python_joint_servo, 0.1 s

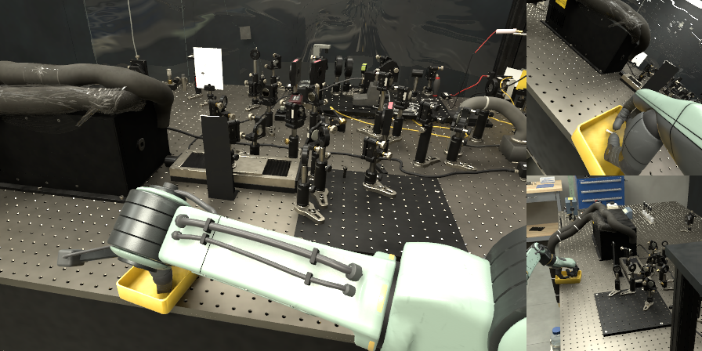R joints -77 26 65 -41 -68 70, 349 610 5, 14 10 -99, 95 27 16, 1, tips 22 41 129, 24 70 130, 8 53 79, -13 51 70. Torso joints 781. Camera -72 367 438, 86 17 -48, 20 -98 0
arm.servo_j([-1.340, 0.446, 1.133, -0.721, -1.180, 1.228])
arm.gripper.move(0.001)
arm.move_thumb(0.022, 0.041, 0.129)
arm.move_index(0.024, 0.070, 0.130)
arm.move_middle(0.008, 0.053, 0.079)
arm.move_ring(-0.013, 0.051, 0.070)
torso.move(0.781)

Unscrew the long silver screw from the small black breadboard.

arm.gripper.move(0.005)
arm.move_thumb(0.022, 0.039, 0.129)
arm.move_index(0.024, 0.073, 0.130)
arm.move_middle(0.008, 0.053, 0.086)
arm.move_ring(-0.013, 0.049, 0.077)
